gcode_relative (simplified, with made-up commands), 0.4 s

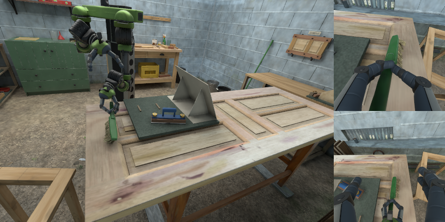R 557 505 1161, 44 69 -57, 84 -54 0, 124, tips 0 -71 146, 12 70 147, -12 70 146. L 541 490 897, 46 64 -62, 80 -60 -3, 3, tips 0 11 142, 12 2 139, -12 -20 146. Base. Camera 1094 1066 1373, -79 -34 -51, -44 89 10

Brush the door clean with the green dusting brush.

T1 G91 G1 X0.5 Y-0.5 Z-0.1 A0.0 B0.0 C0.0 S124.1
T2 G91 G1 X-12.7 Y7.2 Z-31.7 A0.0 B0.0 C0.0 S0.2
T2 M100 (thumb) 0.0 1.1 1.2
T2 M100 (index) 0.0 -1.4 1.1
